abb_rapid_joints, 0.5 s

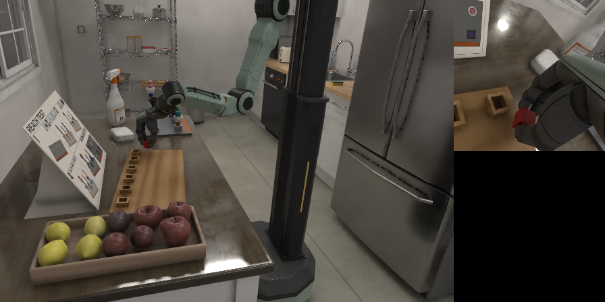R joints -28 16 92 -41 -99 72, 608 126 970, 5 -6 -100, 58 -81 7, 22, tips 19 34 149, 31 72 151, 8 76 149, -13 49 74. Torso joints 780. Base. Camera 609 1398 1462, -23 -89 -39, -97 23 4
MoveAbsJ [-27.8,16.5,92.4,-41.4,-99.1,72.2], vmax, fine, tool0;
g_MoveTo 21.6;
Set_thumb [18.9,33.6,148.7];
Set_index [31.1,72.5,150.6];
Set_middle [8.3,76.1,149.5];
Set_ring [-13.3,48.6,74.1];
Set_torso [780.4];
Set_base [0.0,0.0,0.0];

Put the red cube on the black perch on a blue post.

MoveAbsJ [-19.0,12.8,115.5,-34.9,-101.5,43.5], vmax, fine, tool0;
g_MoveTo 6.5;
Set_thumb [20.6,46.1,145.9];
Set_index [29.9,63.8,147.8];
Set_middle [8.2,71.4,147.6];
Set_ring [-13.3,50.5,68.1];
